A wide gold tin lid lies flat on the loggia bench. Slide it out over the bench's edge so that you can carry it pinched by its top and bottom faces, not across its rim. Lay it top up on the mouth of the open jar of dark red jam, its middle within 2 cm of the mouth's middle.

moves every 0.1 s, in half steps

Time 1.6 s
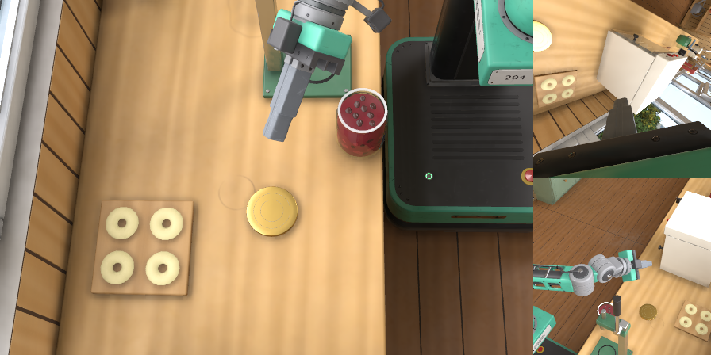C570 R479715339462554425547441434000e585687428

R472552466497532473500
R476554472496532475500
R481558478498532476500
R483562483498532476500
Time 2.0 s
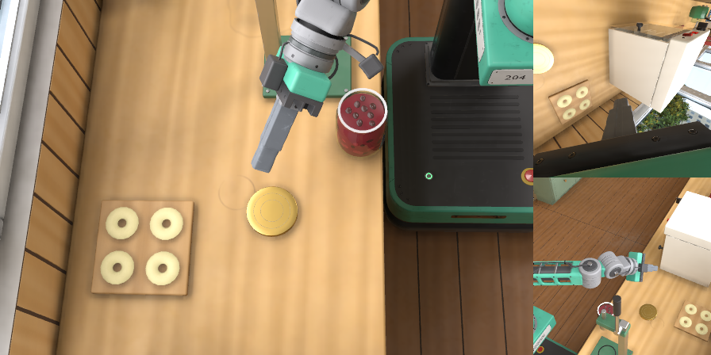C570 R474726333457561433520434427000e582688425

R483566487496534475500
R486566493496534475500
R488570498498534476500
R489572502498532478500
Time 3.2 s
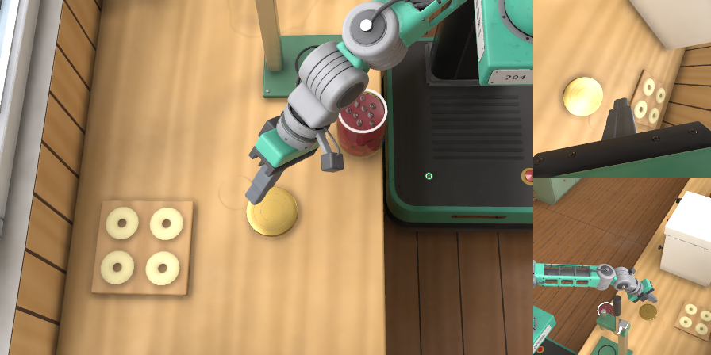C570 R467777340451580464439440449000e574695416

R488600532500530489500
R490584522498520493500
R491562514499510497500
R493536506500504500500
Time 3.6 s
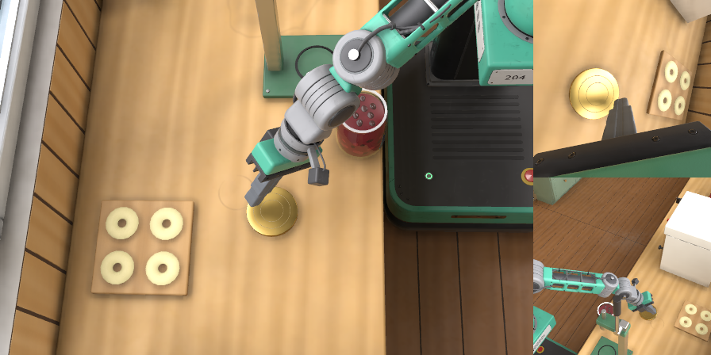C570 R464793344451582470431442457000e569700413

R497514501500502500500
hold
hold
R500502500
R501516496
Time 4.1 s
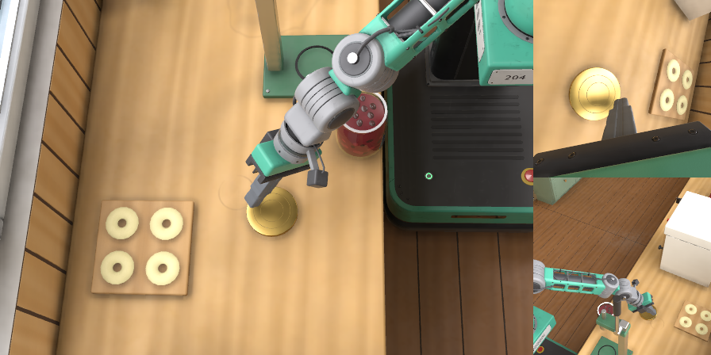C570 R464794344451582470430442457000e568700412

R501530492
R500532494
R501524496
R508512495
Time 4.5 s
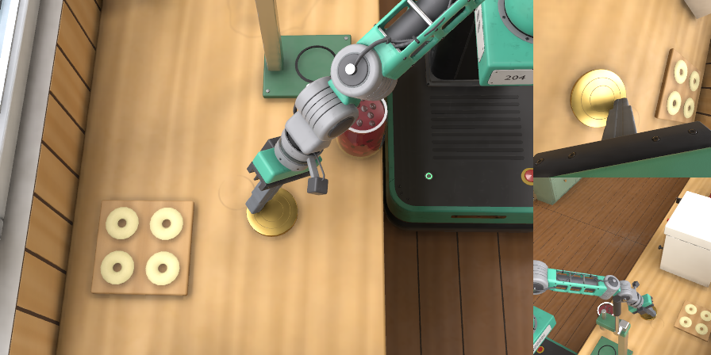C570 R464799343451582470430442457000e567702411

R517508489
R525508484
R530508482
R534508478
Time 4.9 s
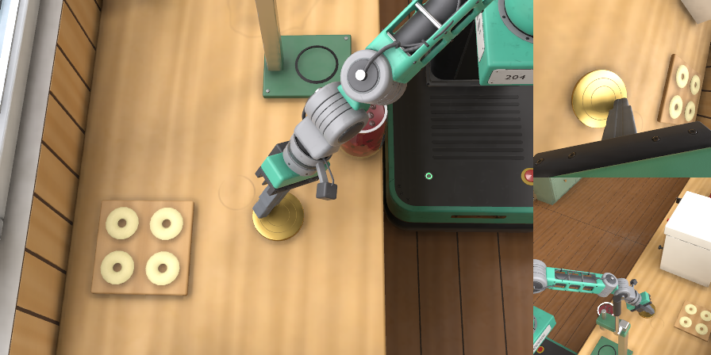C570 R468799340450581470431442458000e569702410

R536508477
R540508474
R543508471
R545508470
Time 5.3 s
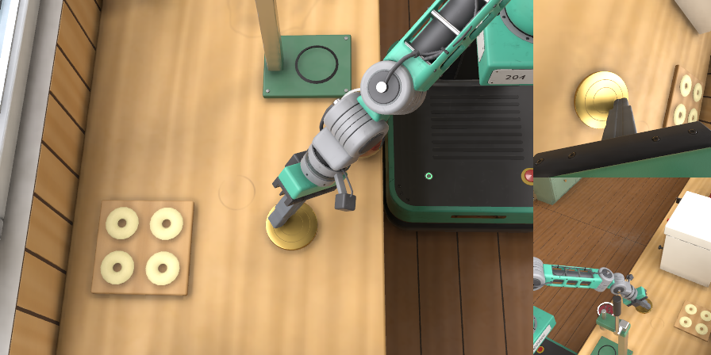C570 R475799336450581470431442458000e572701409

R548508469
R548508469
R549508467
R549508467
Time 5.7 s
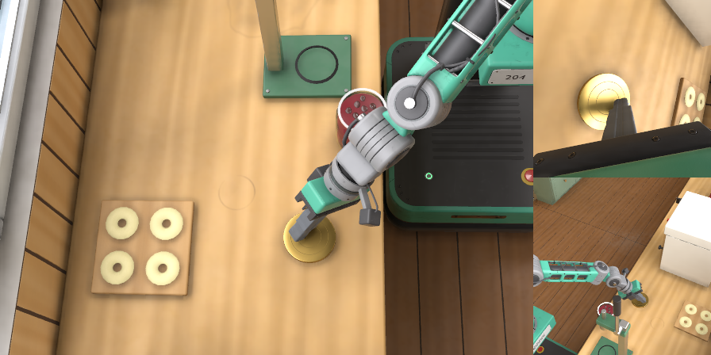C570 R484799329450581470431442458000e575700408

R551508468
R549508467
R548508469
R548508469
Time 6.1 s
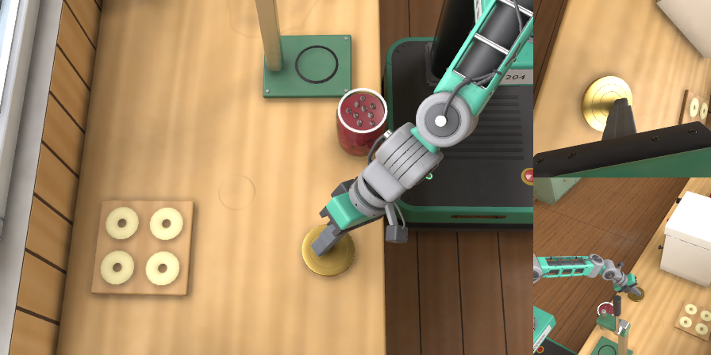C570 R494799323450581470431442458000e579699406

R548508469
R546508468
R543508471
R541508475
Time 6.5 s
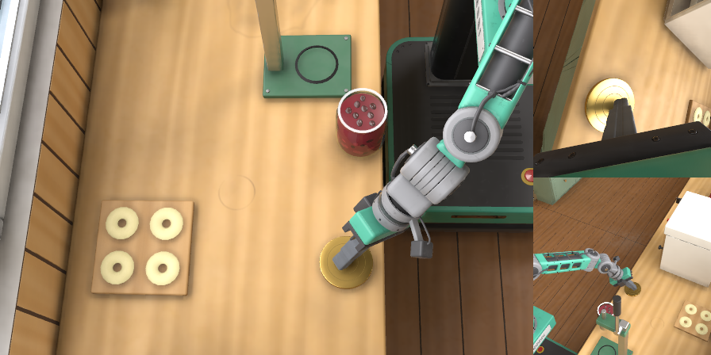C570 R502799317450581470430442458000e581699404

R540508474
R534508477
R531508480
R528508483
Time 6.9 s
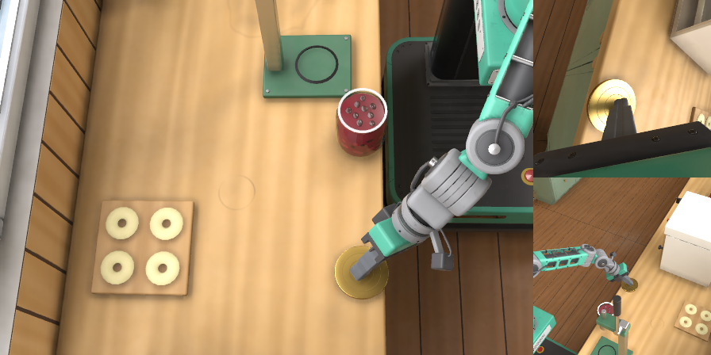C570 R509799313450581470431442458000e583699403

R523508485
R514508492
hold
R503508499
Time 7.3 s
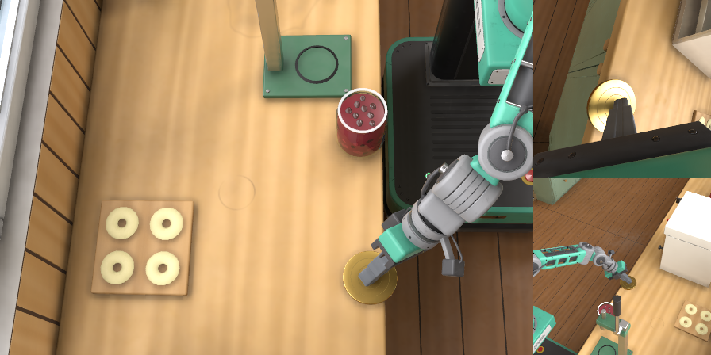C570 R512799311450581470431442458000e584699402

hold
R503508499
R507508498
R513508500
R517508500
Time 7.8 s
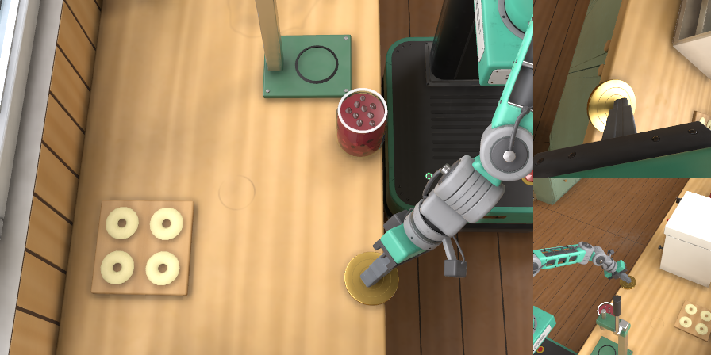C570 R513799310450581470431442458000e585699402

R516508502
R513508500
hold
hold
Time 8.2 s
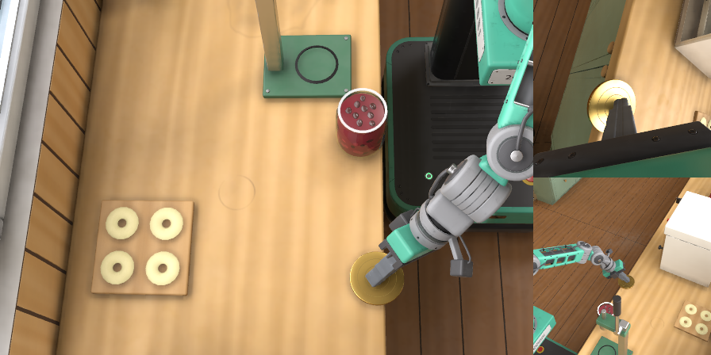C570 R515799310450581470431442458000e585699402

R502508501
R502506501
R502498501499500502500
R504488501498500506534
R509476504495504513500
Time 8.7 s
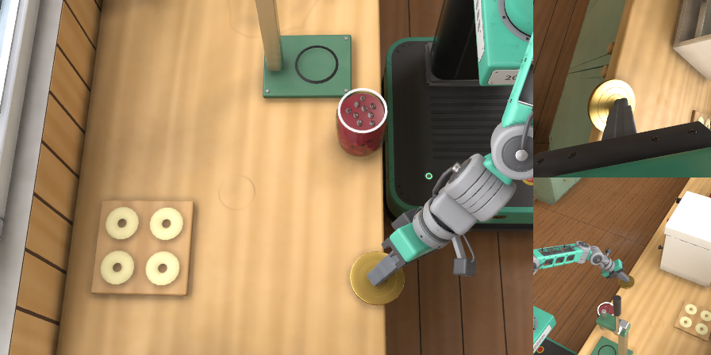C570 R515799310449580469432440458000e586699403

R511468504489506524500
R517472506487506529500
R521480508485506533500
R522486508485508533500
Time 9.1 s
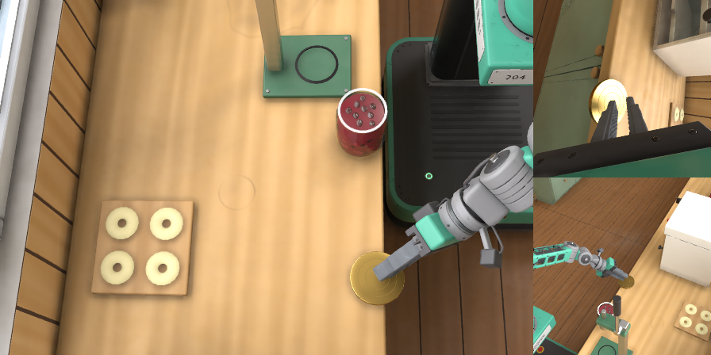C570 R518793312434567465442425467017e591698406

R524490509485508535500
R524494509483508534500
R526498510483508534500e525534462
R530506511485508535500e530542449
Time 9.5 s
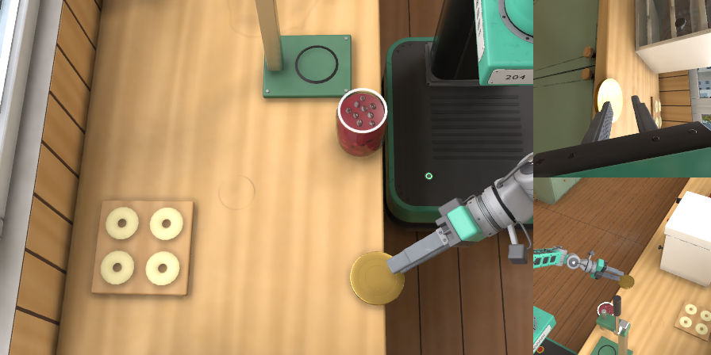C570 R524791314417542463462409481034e596703402

R533514510485508535500e535554434
R526524510485508535500
R519532505485508535500
R507540505485508535500
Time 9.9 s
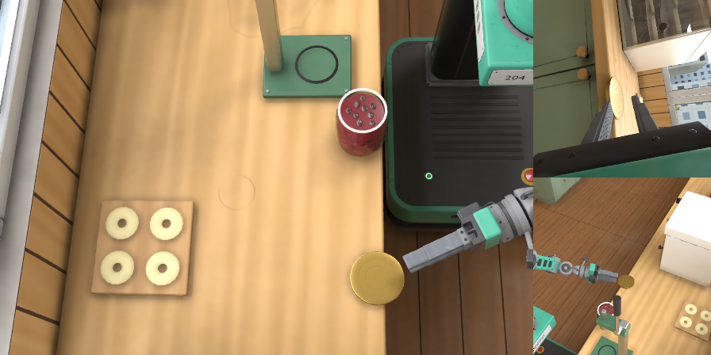C570 R529796316409521464481402491034e603717389

R498542499485508533500
R484532496488504526500
R474516495492502516500
R474504495
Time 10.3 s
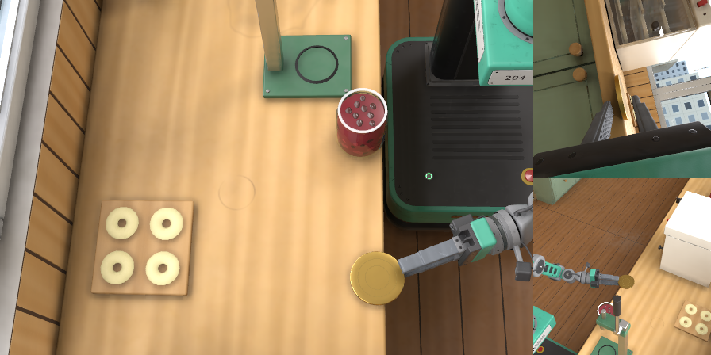C570 R526802315406501467499400500034e604736380

R484502496
R492500499
Re494526538
Re497526537
Re497528537
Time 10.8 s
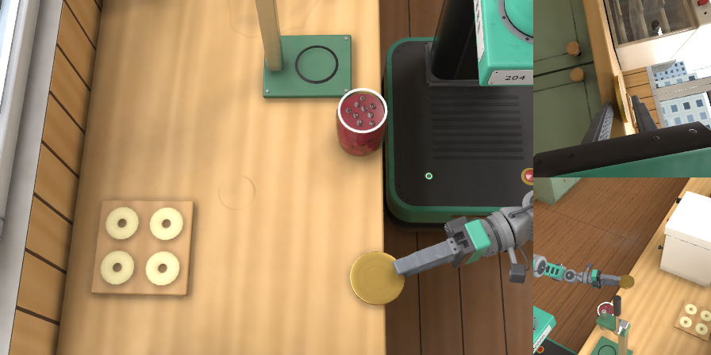C570 R524802314406500466500400500034e603737379

hold
hold
R500500500500500500466
hold
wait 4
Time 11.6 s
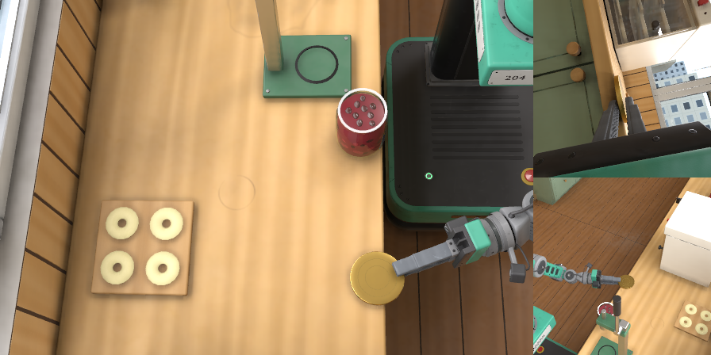C570 R524802314406500466500400500010e603737379

hold
hold
R500496500
R499472502502500494500
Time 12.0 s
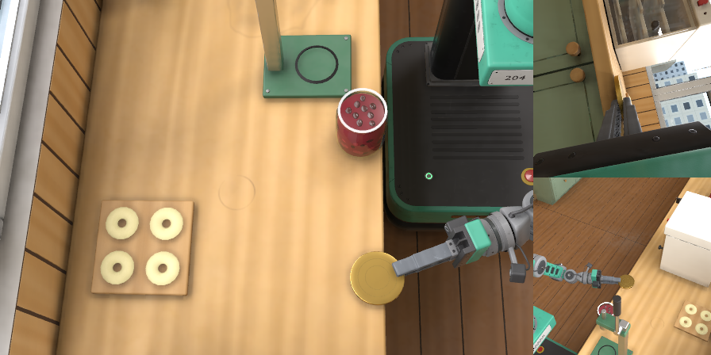C570 R524801314406501466499400499007e603737379

R499446502504502491500
R499420508503508486500
R501406515503512486500
R500404530503514486500
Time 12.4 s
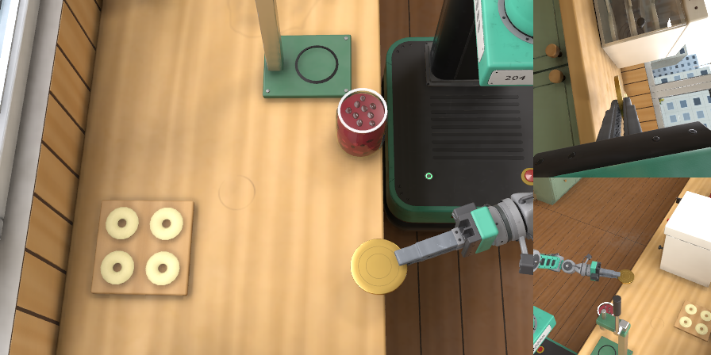C570 R524784317405510471490401497007e602720386

R500408545503516486500
R500418564502516488500
R498430580502518490500
R497444593501518492500
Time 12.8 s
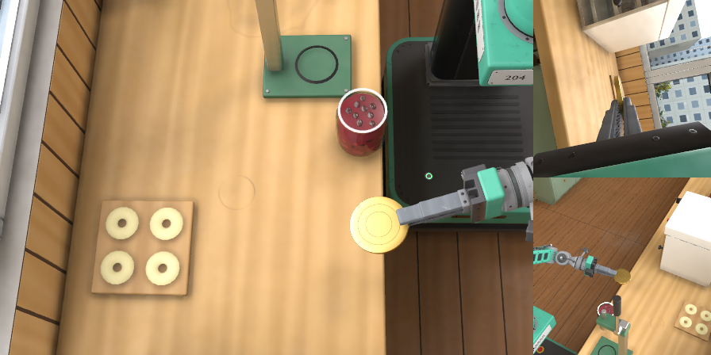C570 R524769330404518481482402497007e601704399

R497458599503520493500e494460568
R499470606502520494500e494474568
R497478610502520494500
R497488610501520498500
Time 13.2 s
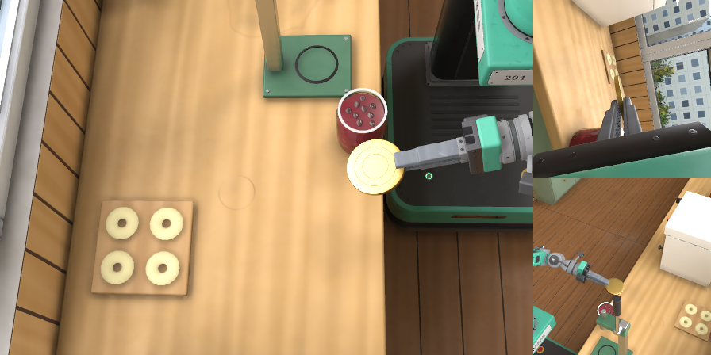C570 R524763352403523493477403499007e600697414

R497496610502520501500
R498504602501518503500
R500508592502516505500
R499510570502512507500
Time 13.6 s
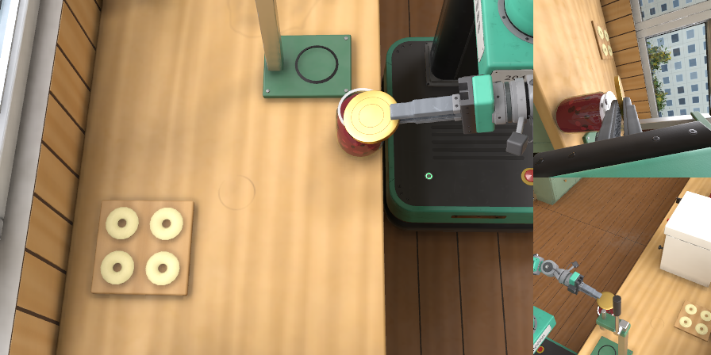C570 R523764372402521503479402500007e600687414

R500510547502506507500
R500506523
R500502511
Re507484464
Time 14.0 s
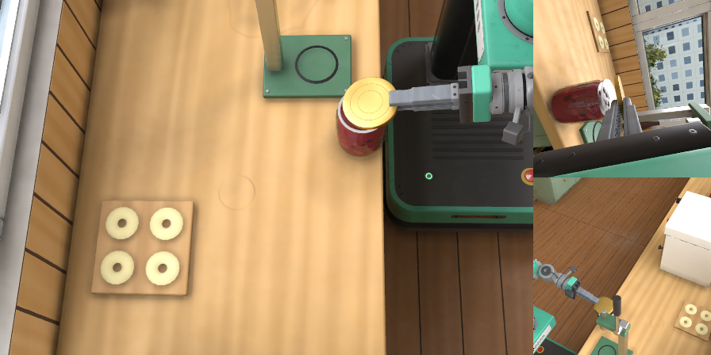C570 R523765376402518505482402500007e602685410

Re507484464
hold
hold
R502514501
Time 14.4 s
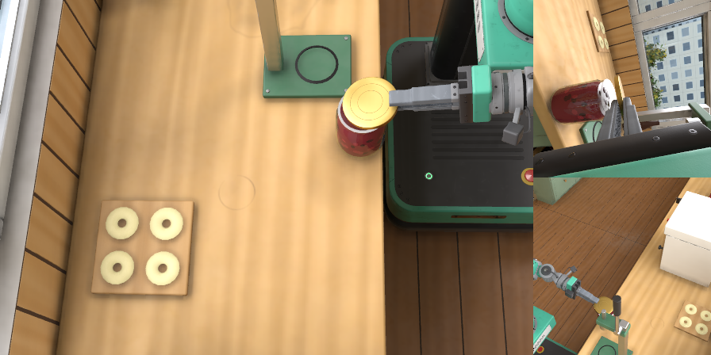C570 R523765376402518505482402500007e602684409

R503526499
R503526499
R500516500500500500540
R500508500500500500540
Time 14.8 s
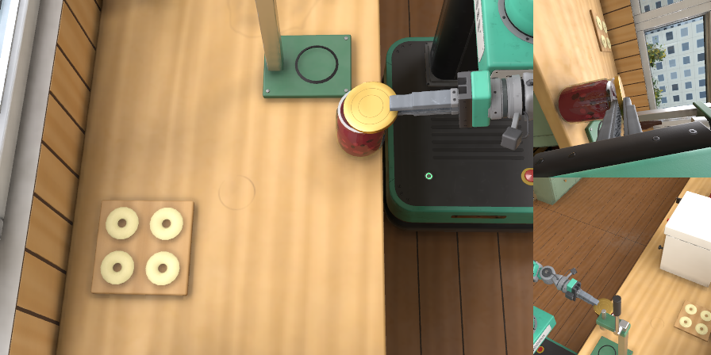C570 R524769376402517505483402500007e603687405

R500504500501500498540
R500504500501500498540
R499502502499500497540
R499500502498500499535
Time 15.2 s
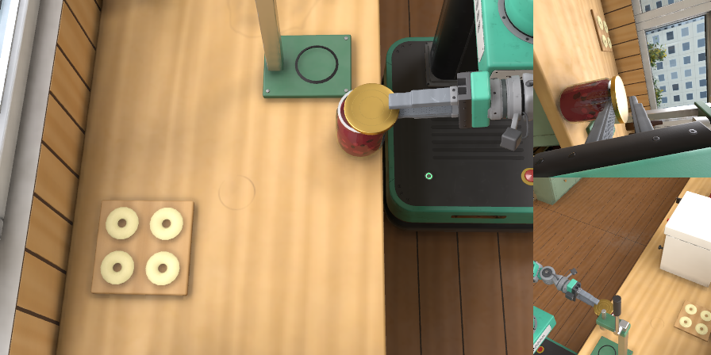C570 R524770376402518505482402501031e603687405

R498498499500500500500
hold
R500500500
hold
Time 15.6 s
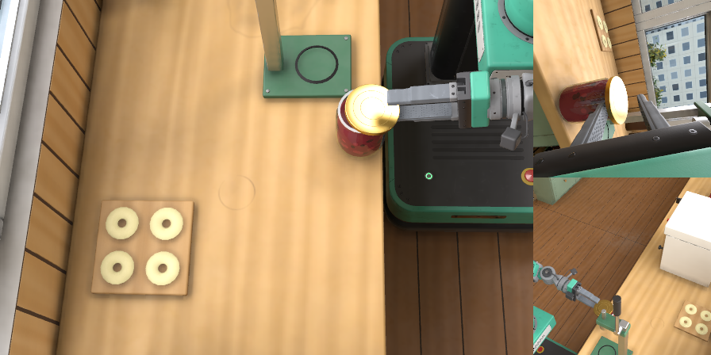C570 R523770376402518505482402500053e603687405

R502500501
R513500499
R525498496
R522488498
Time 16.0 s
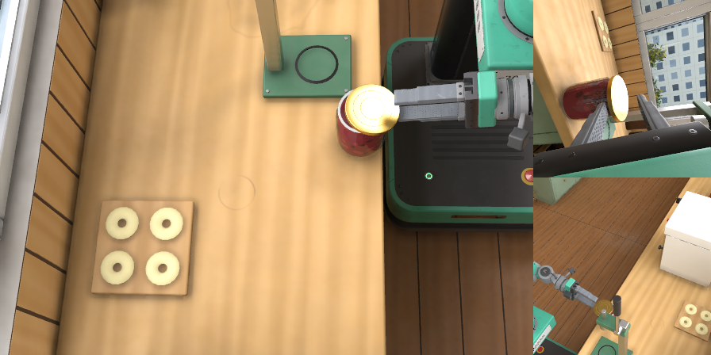C570 R527769376402518505482402500053e604687405

R511478500
R491480501
R477488500
R472496500
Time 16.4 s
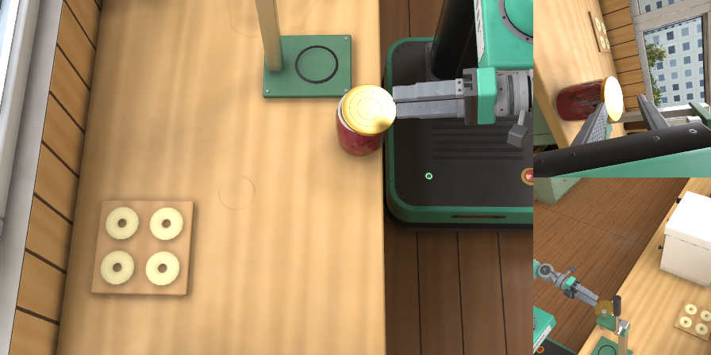C570 R524766376402518505482402500053e603684407

R478500502
R487500501
hold
hold
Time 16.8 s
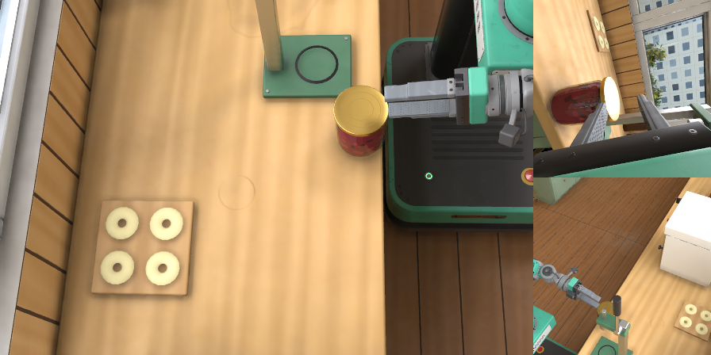C570 R522766376402518505482402500053e602684406

hold
R530492499499500491500
R561480497499500480511
R574460496499500474500
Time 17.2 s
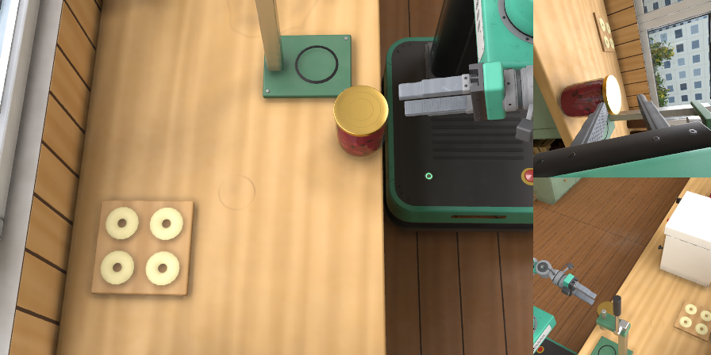C570 R530763376404526504474404501053e603681413

R568446496499500474500
R548448497499500480500
R533458497499502487500
R515478499
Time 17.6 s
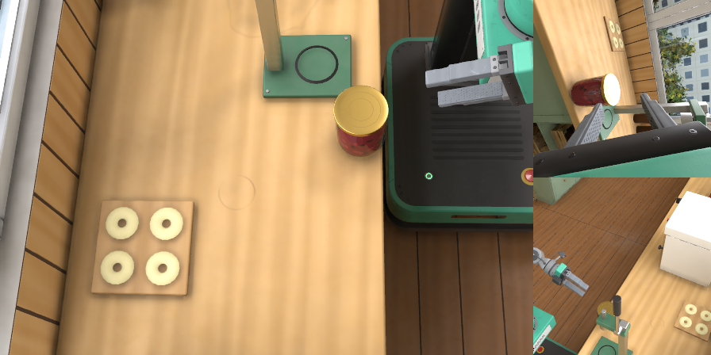C570 R539754375408538504462408502064e599673427

R504492500
hold
hold
hold
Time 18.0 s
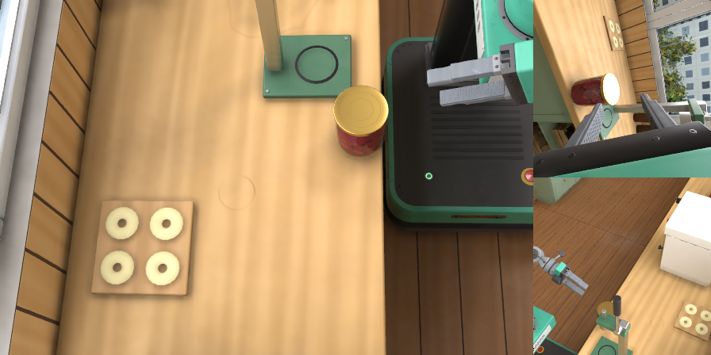C570 R539754375408538504462408502064e599671426

hold
hold
hold
hold
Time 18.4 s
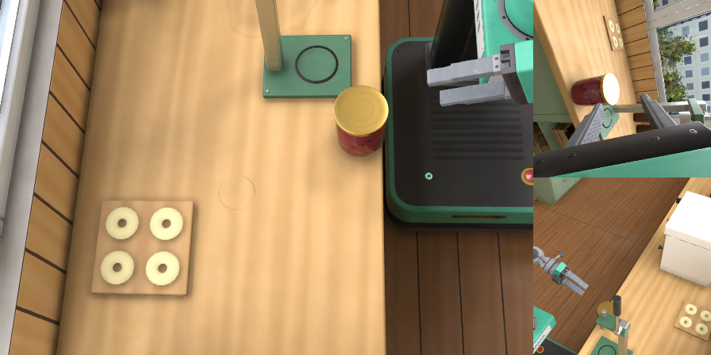C570 R539753375408538505462408502064e600671426

hold
hold
hold
hold
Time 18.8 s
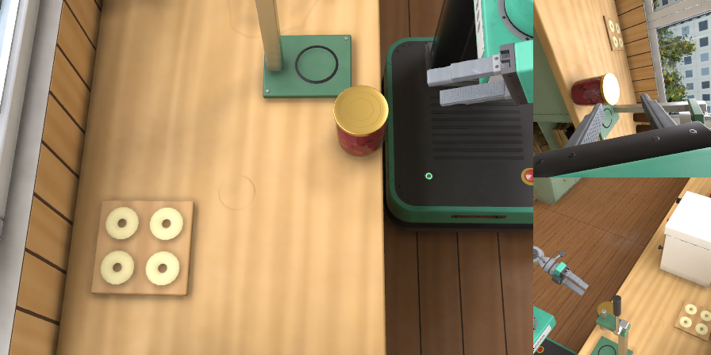C570 R539753375408538505462408502064e600671426

done
